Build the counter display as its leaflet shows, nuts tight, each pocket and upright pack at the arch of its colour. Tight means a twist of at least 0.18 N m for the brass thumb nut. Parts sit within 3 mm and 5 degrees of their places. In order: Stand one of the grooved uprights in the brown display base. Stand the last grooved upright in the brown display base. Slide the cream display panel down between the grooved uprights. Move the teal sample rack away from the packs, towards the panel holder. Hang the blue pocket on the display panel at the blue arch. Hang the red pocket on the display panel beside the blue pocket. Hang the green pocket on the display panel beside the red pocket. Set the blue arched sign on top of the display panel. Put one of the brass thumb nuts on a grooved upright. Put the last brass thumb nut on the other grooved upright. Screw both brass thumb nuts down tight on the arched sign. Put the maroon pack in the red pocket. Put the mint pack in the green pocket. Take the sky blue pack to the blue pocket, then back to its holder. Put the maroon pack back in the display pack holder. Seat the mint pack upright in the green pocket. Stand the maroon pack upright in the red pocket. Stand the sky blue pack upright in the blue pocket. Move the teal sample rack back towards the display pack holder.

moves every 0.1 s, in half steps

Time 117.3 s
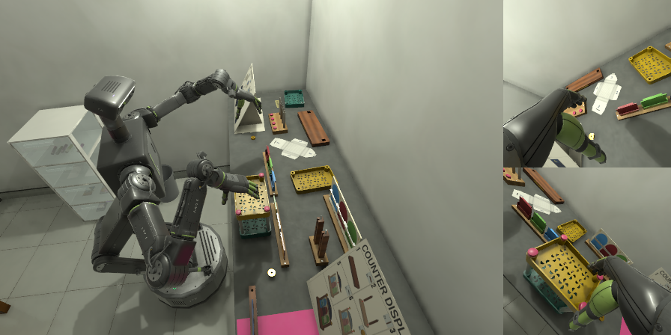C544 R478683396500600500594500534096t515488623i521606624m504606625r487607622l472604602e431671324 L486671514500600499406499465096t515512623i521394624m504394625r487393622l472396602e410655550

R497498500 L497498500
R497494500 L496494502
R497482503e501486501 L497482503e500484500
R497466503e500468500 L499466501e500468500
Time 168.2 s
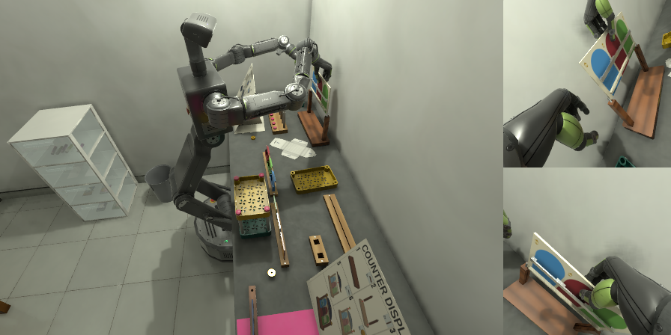C544 R582660567502600503596497529000t515539624i521554625m504552625r488549621l472550609e536638489 L569677627522597486419526552022t515479625i515427625m506456574r490460566l479461560e468641631

hold
R498498496
R498500496
R497502494
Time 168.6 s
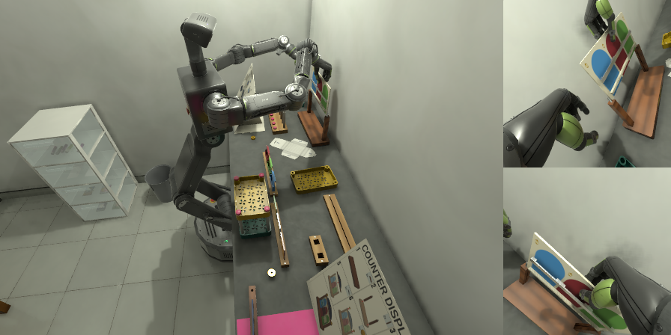C544 R582660567502600502596497529000t515539624i521554625m504552625r488549621l472550609e536638489 L569677627522597486419526552022t515479625i515427625m506456574r490460566l479461560e468641631

R497506494
R498506496
R500506497
R497504497
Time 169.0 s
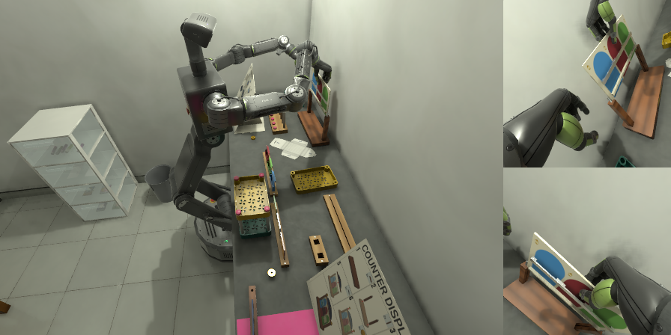C544 R582663567502600502596497529000t515539624i521554625m504552625r488549621l472550609e536640488 L569677627522597486419526552022t515479625i515427625m506456574r490460566l479461560e468641631

R497502497
Ri499492497m500498499r500499499
hold
hold
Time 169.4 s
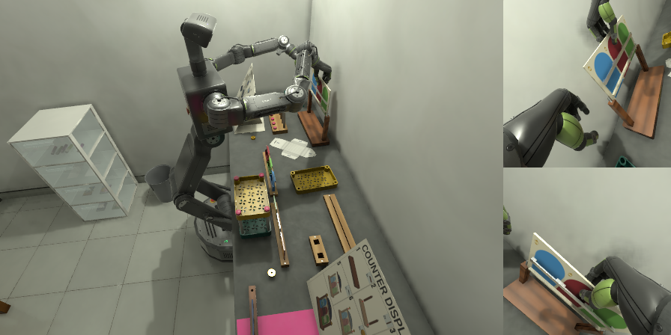C544 R582663567502600502596497529000t515539624i521554625m504552625r488550621l472550609e536640488 L569677627522597486419526552022t515479625i515427625m506456574r490460566l479461560e468641631

R497504497
R497512497
R497522497
R497530497
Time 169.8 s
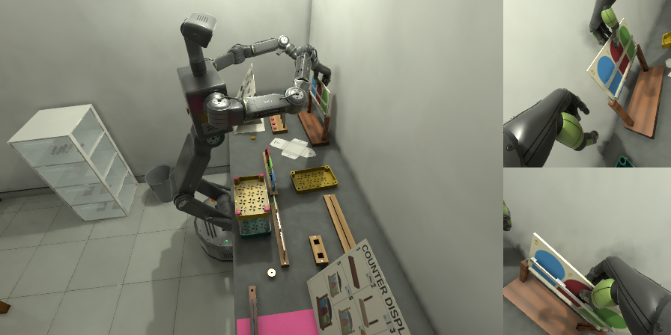C544 R582667567502600502596498528000t515539624i521554625m504552625r488550621l472550609e536642488 L569677627522597486419526552022t515479625i515427625m506456574r490460566l479461560e468641631

R497540497500498500500
R497548497e498524496
R497556497e498524496
R498560496
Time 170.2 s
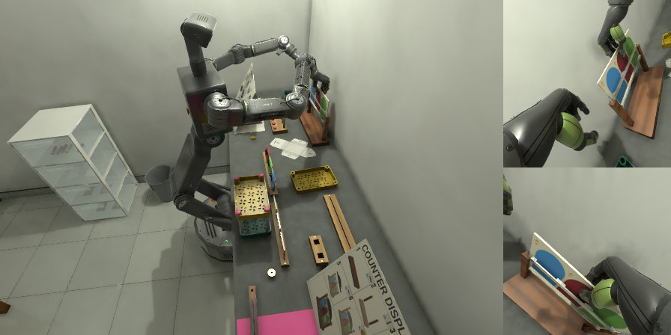C544 R582679567502600502596498529000t515539624i521554625m504552625r488550621l472550609e536647486 L569677627522597486419526552022t515479625i515427625m506456574r490460566l479461560e468641631

R498562496
R497562497
R497560497
R499554499
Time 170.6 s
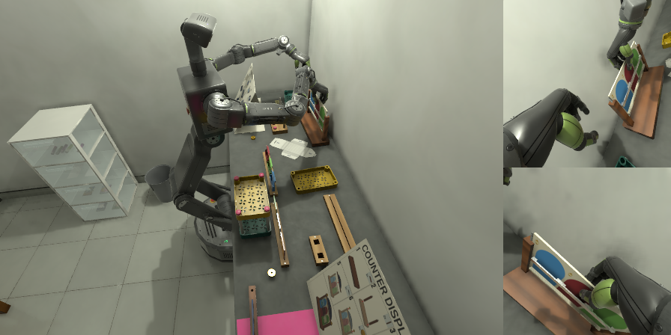C544 R582693567502600502596498529000t515539624i521554625m504552625r488550621l472550609e534655485 L569677627522597486419526552022t515479625i515427625m506456574r490460566l479461560e468641631

R500540497
R497528497
R497516497
R497508497
